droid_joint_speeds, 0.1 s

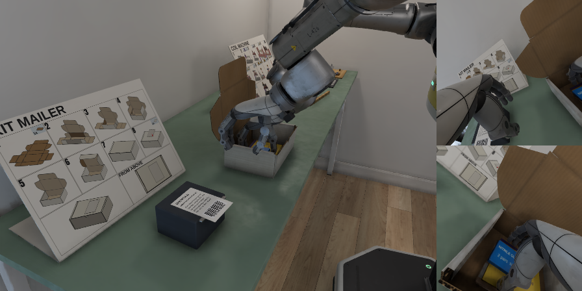R joints 98 16 -102 87 -121 70 -69, 591 96 815, 2 0 -100, 99 -12 2, 81, tips 11 3 134, 25 99 135, 7 100 135, -11 100 131. L joints 112 78 -123 122 -134 45 -87, 582 296 934, 15 0 -99, -99 -4 -15, 48, tips 13 -18 134, 25 -83 135, 7 -83 135, -12 -84 131. Torso joints 659. Base. Camera 405 978 1282, 30 -84 -45, -94 -33 0

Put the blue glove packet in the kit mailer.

[0.32, 0.31, 0.18, 0.30, 0.32, 0.14, -0.15, 0.25, 0.001, 0.017, 0.000, -0.005, -0.016, 0.000, 0.000, 0.000, 0.000, 0.000, -0.011, 0.000, 0.00, 0.00, 0.00, -0.01, 0.01, 0.00, 0.00, 0.53, 0.000, 0.000, 0.000, 0.000, 0.000, 0.000, 0.000, 0.000, 0.000, 0.000, 0.000, 0.000, -0.001, 0.000, 0.000, 0.00]
